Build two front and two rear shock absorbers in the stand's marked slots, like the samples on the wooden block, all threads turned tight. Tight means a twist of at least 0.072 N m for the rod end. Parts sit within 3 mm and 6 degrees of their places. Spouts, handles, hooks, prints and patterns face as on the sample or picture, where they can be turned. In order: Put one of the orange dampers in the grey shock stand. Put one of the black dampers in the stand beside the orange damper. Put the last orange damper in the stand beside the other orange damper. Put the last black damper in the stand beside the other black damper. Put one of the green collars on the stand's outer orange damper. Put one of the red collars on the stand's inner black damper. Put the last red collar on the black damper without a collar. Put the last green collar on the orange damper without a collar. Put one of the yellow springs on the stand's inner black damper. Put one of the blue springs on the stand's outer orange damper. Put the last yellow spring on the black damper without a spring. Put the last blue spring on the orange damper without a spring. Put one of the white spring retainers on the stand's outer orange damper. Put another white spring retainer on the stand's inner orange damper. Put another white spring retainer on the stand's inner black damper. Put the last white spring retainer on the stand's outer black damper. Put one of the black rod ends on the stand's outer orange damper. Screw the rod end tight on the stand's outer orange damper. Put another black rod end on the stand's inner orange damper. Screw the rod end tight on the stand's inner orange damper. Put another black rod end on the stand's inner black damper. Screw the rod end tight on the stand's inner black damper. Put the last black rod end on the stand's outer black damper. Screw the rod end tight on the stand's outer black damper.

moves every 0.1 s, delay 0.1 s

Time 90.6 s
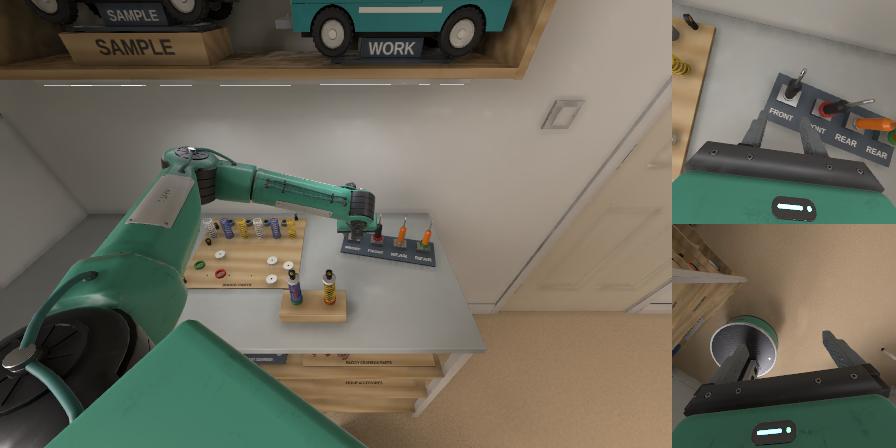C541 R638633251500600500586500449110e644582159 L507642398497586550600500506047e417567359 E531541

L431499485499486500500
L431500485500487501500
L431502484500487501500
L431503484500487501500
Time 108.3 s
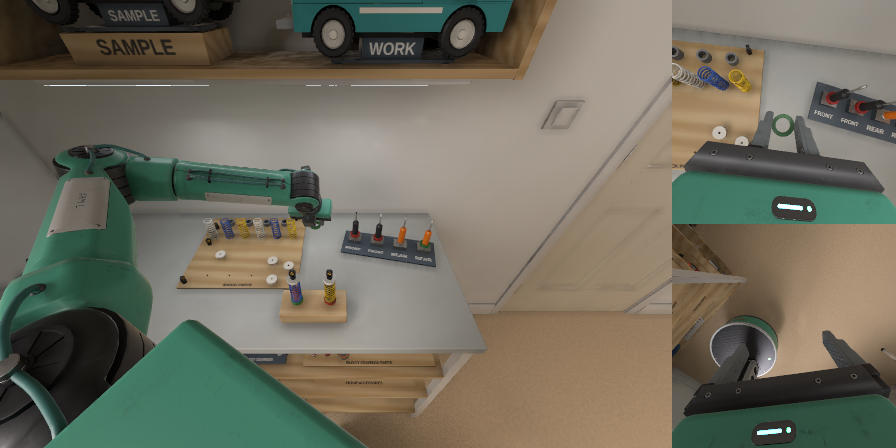C541 R638633252500600499586500449110e645582159 L491628398504587549600500491032e402560353 E531541

L566492508e563496526
L566493508500501500500e566498522
L566495507500501500500e567501517
L565495507e565501512
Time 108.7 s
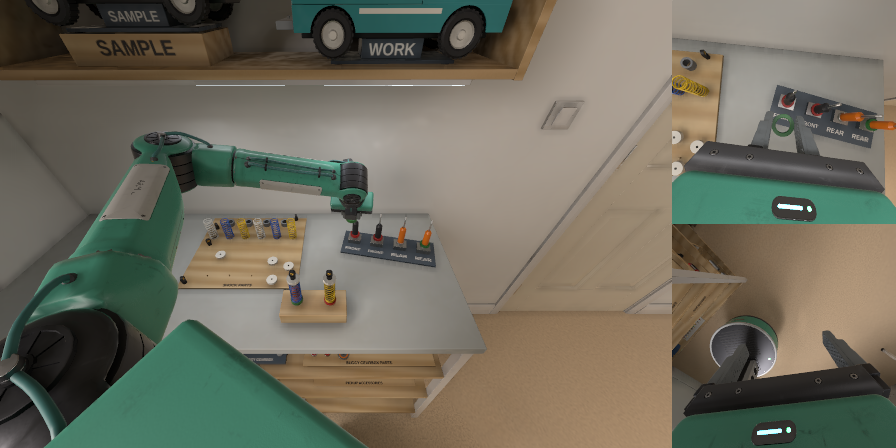C541 R638634252500600499586500449110e644582159 L519625402505587549599500490032e429560362 E531541

L563494507501502499500e562500507
L560494507
L551495506
L540497505
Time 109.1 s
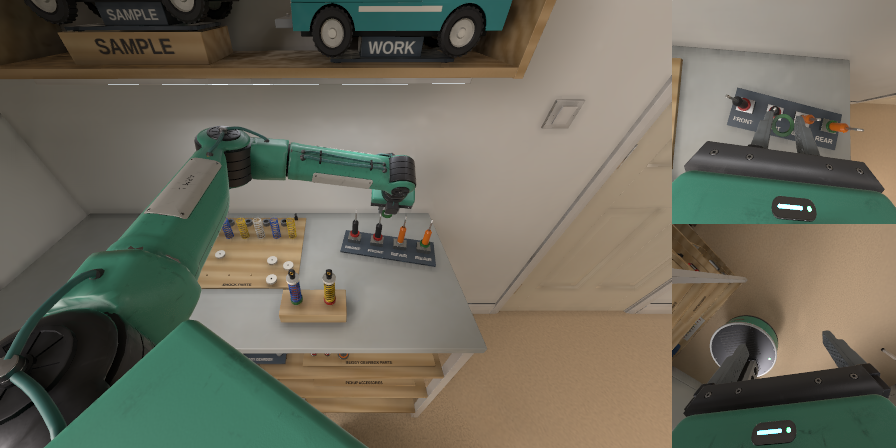C541 R637633251500600500586500449110e644581159 L545622405506587550599500488032e453559364 E531541

L526503504500501500500
L515509502
L505516501
L500522500
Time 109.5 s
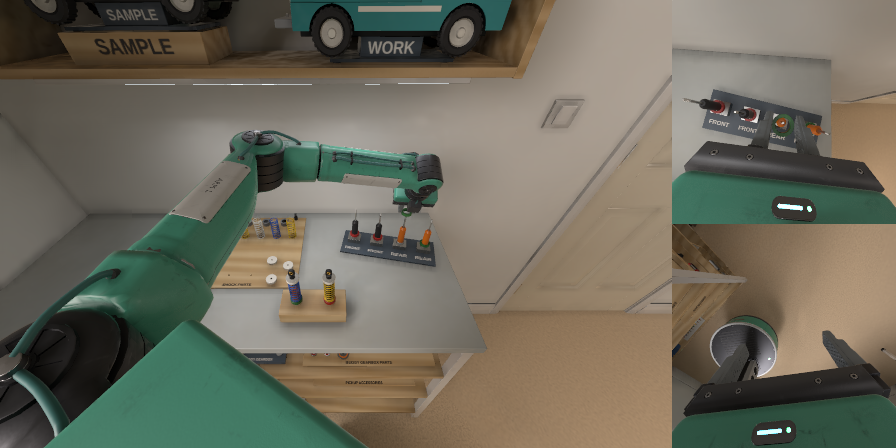C541 R637633251500600500586500449110e644581159 L556625406506587549599500487032e462562363 E531541

L498520499
L499513499
L499507499
L499503499
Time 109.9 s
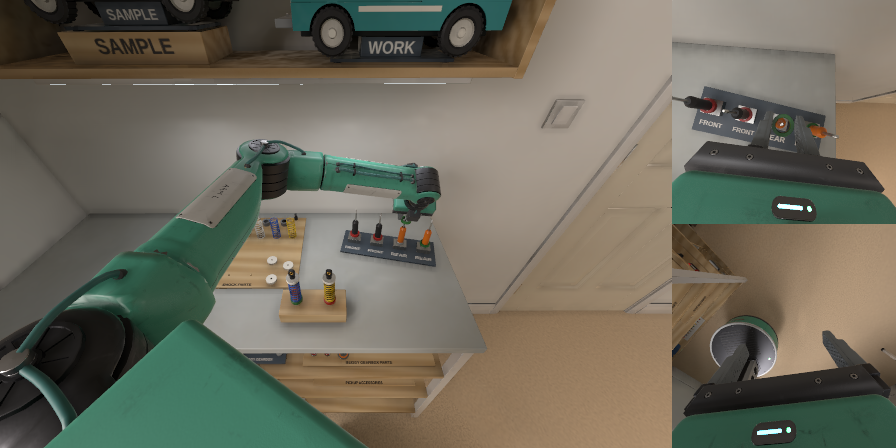C541 R637633251500600500586500449110e644581159 L556632406506587550599500487032e463565363 E531541

hold
L498499500
L498499500
hold
hold
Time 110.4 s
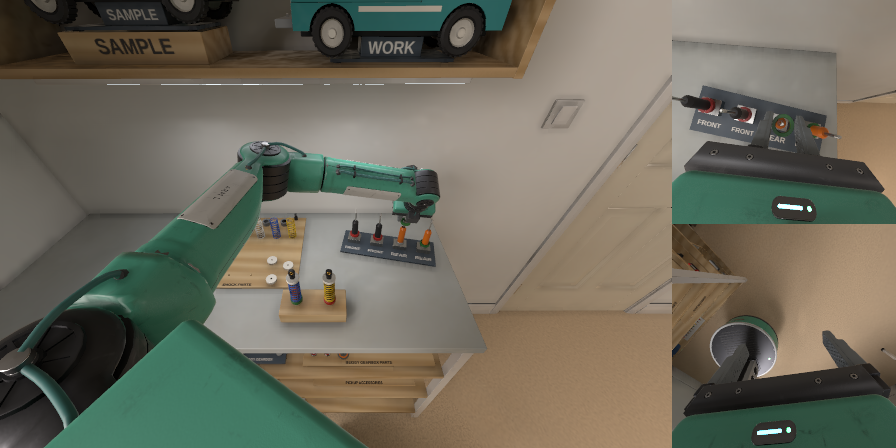C541 R637633251500600500586500449110e644581159 L556633406506587550599500487032e463566363 E531541

hold
L498499500
L497499500
hold
L498499499
hold
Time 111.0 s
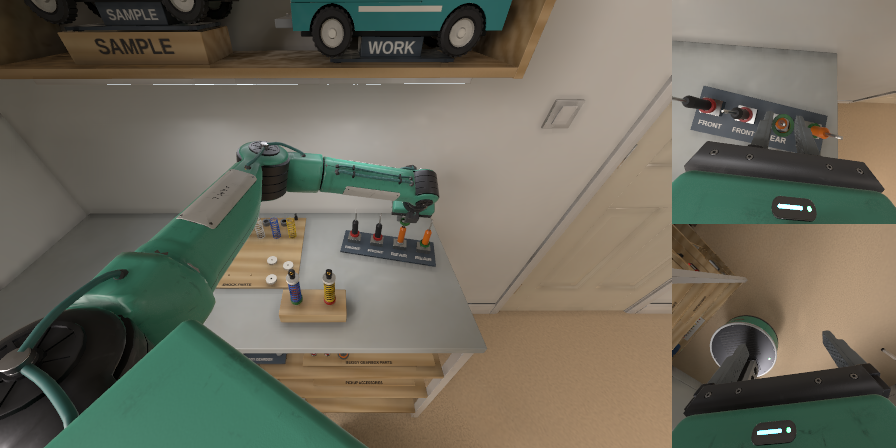C541 R637633251500600500586500449110e644581159 L556633406506587550599500487032e462566363 E531541

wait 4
L499505500
L499512501
L499518501
L498520500e504510498
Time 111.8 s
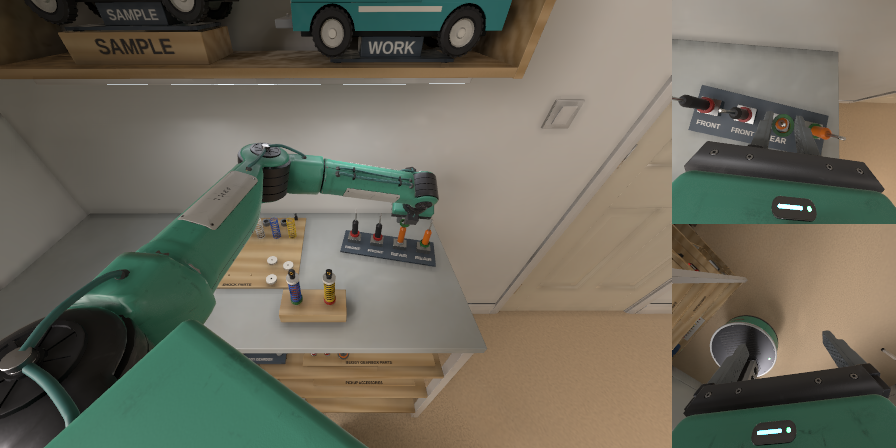C541 R637633251500600500586500449110e644581159 L556636407506587550599500487032e463568363 E531541

L498520500e504510498
L499520500e506510498
L498522499e506512498
L499520499
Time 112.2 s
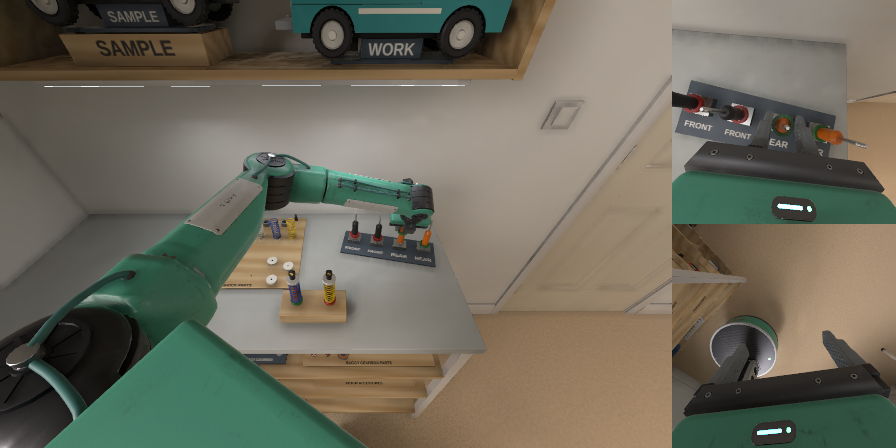C541 R637634251500600500586500449110e644582159 L556646407506587550599500487032e464572362 E531541

L499519499
L499516499
L499510500
L498506500
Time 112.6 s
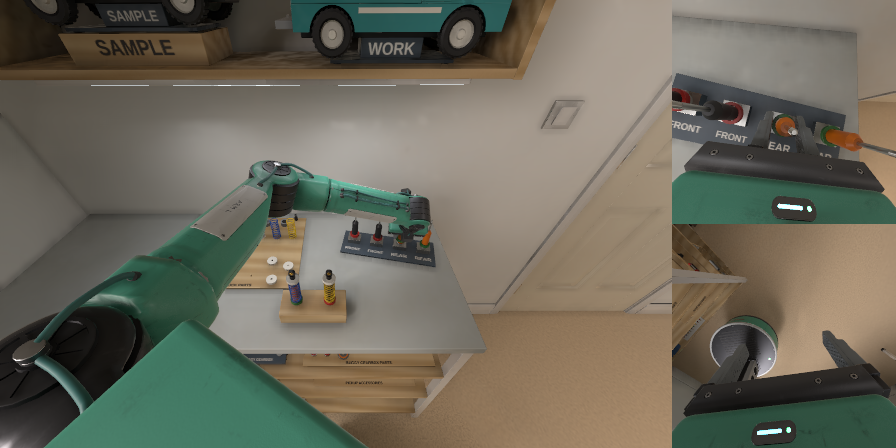C541 R637634251500600500586500449110e644582159 L556654407506587550599500487032e466576361 E531541

hold
hold
L498501499500500500516
hold
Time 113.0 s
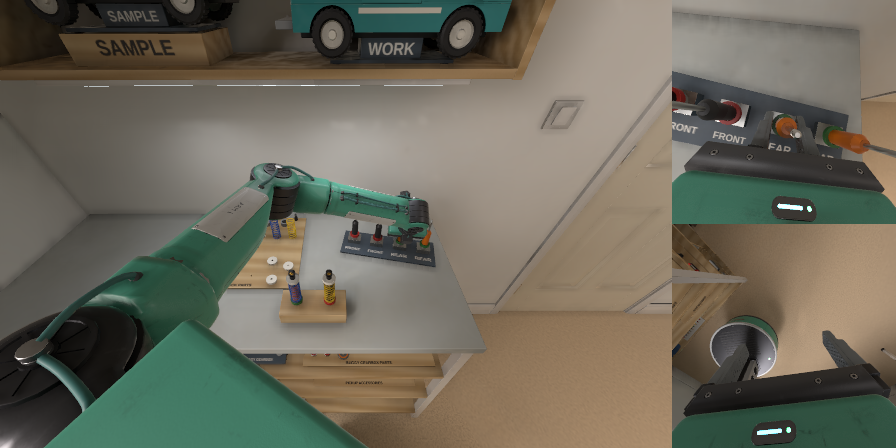C541 R637634251500600500586500449110e644582159 L556655407506587550599500487032e466577361 E531541

L499500500
hold
hold
hold
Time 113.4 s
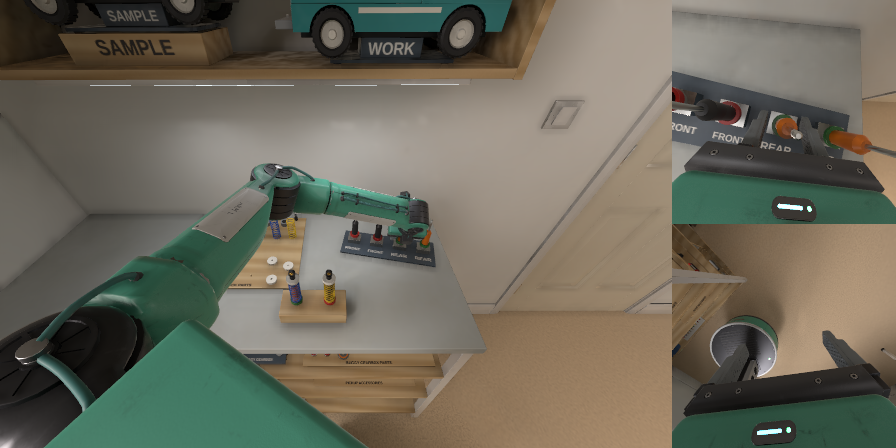C541 R637634251500600500586500449110e644582159 L556655407506587550599500487048e466577361 E531541

L498492495
L497484491
L494472486
L489464481500499500500
